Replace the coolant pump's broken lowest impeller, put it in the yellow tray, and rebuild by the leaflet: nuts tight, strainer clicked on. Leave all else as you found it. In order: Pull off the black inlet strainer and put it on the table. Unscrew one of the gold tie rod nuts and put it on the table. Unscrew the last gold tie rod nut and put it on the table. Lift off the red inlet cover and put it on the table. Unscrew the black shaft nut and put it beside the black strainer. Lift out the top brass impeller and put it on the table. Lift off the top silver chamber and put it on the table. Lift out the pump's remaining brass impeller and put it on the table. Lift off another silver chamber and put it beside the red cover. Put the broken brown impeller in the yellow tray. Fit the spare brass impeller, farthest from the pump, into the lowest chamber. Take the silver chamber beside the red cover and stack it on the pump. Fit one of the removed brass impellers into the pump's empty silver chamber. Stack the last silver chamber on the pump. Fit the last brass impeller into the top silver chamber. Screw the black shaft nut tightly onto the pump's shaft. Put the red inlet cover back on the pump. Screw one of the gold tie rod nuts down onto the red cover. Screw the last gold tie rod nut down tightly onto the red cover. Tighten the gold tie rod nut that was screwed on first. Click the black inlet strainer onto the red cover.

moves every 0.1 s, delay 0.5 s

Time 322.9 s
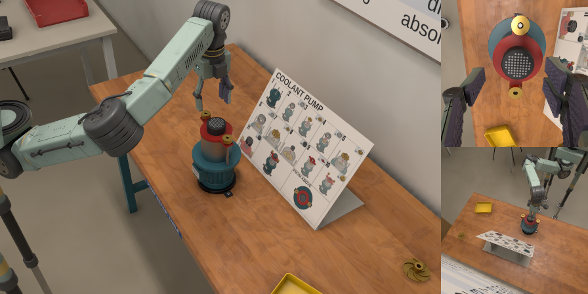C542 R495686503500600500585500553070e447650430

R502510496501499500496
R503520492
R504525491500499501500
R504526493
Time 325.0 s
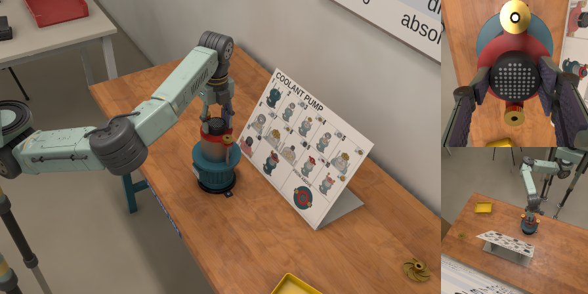C542 R498705500500600500586500551055e449658425

R500497500
R500492500
R500482499
R498478502
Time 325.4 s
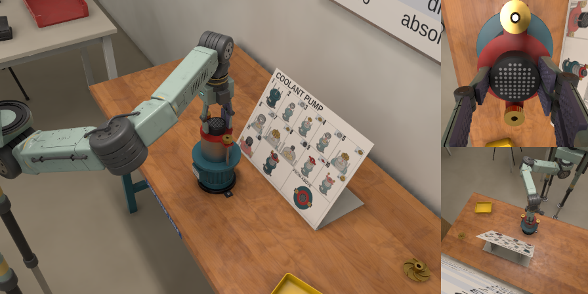C542 R498705500500600500586500551054e449658425

R490479510
R480484519
R470491529
R464500534e507504513
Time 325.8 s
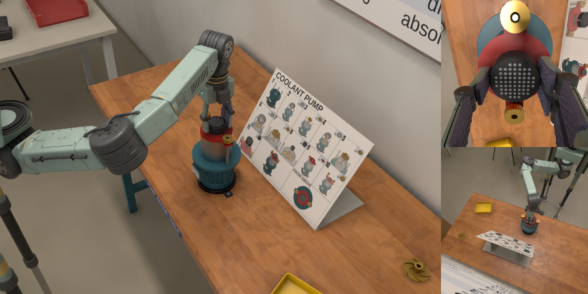C542 R498704500500600500586500551054e449658426

R462507535500501500500e509508514
R463511535
R463515535
R464519533
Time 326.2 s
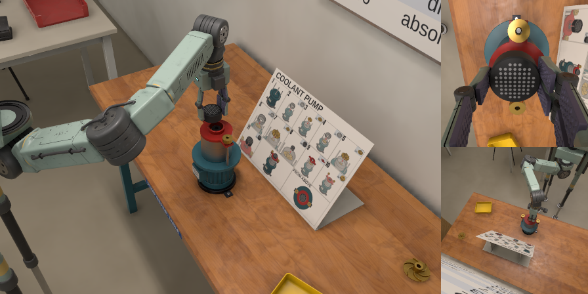C542 R493695504500600500586500551054e448653428

R466524532e514518521
R468527530e515523522
R470532528
R471536527
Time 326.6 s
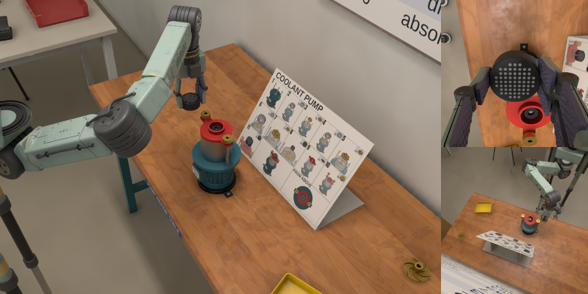C542 R477697520500600500586500550054e450654435

R475538524
R478542521501501500500
R482545517
R485548513
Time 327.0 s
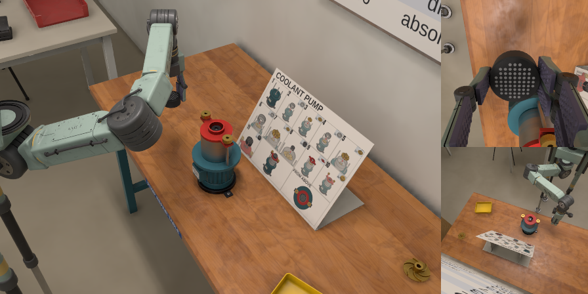C542 R461707534500600500586500550054e455659445

R491547509
R494545505
R497539502
R499532501
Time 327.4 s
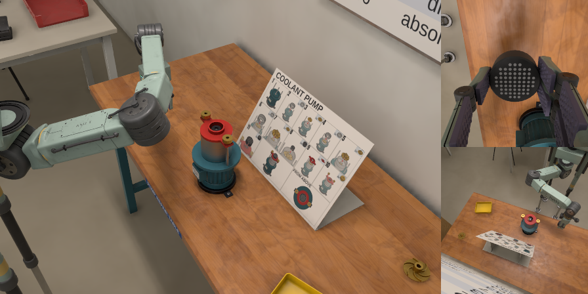C542 R450725545500600500587500550054e458665455

R500524500500500500500
R500517500
R500508500
hold
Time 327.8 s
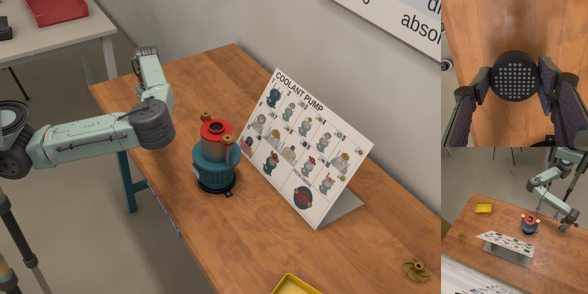C542 R445746549500600500587500549054e461674461

hold
R501501499500500500512
hold
R500500500
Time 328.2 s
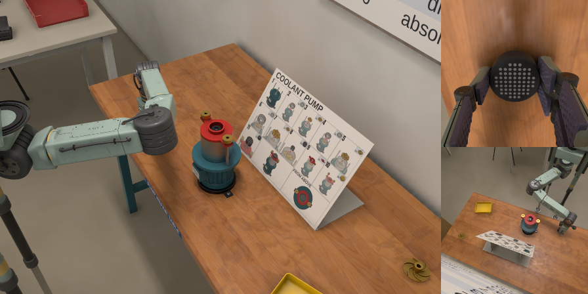C542 R444757549500600500587500549054e462680462

hold
hold
hold
R500493500
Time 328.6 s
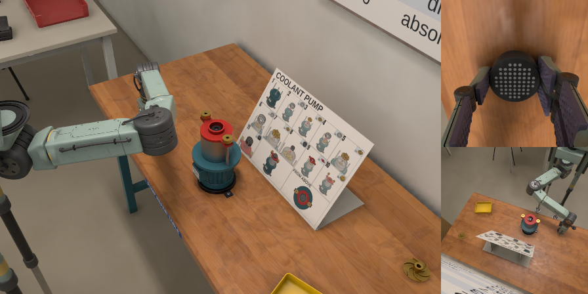C542 R445758549500600500587500549055e462680462

R500479500
R504466497500508500471
R509457492500522500500
R516455488500535500500
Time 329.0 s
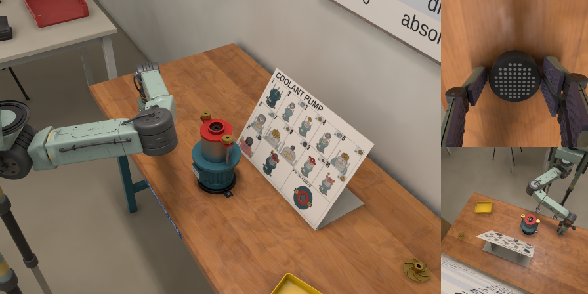C542 R445758549500600500587500549066e462680462

R520458484500545500500
R523462482499552501500e493480480
R523465482500553501500e495490481
R523468482500553500500e496495482
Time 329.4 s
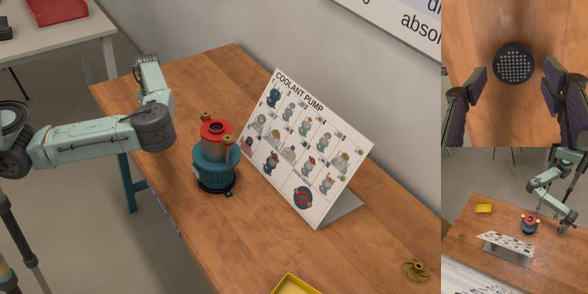C542 R446747548500600500591500541063e461676460

R522471482499551500500e496496485
R523471482499553500500e494490486
R523472482499553500500e496494487
R523475482500552500500e495493488
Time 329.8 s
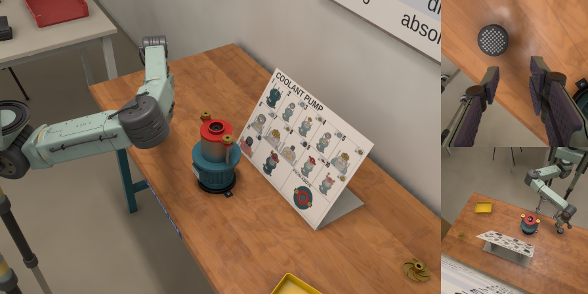C542 R455729541500600500596500472037e458664452

R523477482500552500500e491485489
R523476482500553500500e494491491
R522477483500551500500e495492493
R523479482499552500500e494491494
